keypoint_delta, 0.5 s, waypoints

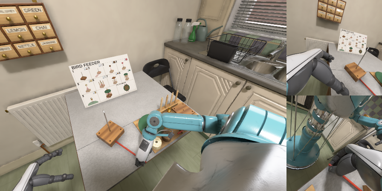R 4 601 224, 0 100 0, -56 0 -83, 3, tips 15 37 124, 21 55 125, 5 56 125. L -294 473 165, 58 57 58, 71 0 -71, 96, tips 15 12 123, 21 -106 124, 4 -106 125. Base. Head -45 41. Camera 1368, 0 65 76, 100 0 0

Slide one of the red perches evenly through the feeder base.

R418500554496500495502500503t501511497i500492497m500497498 L500500500 E500500
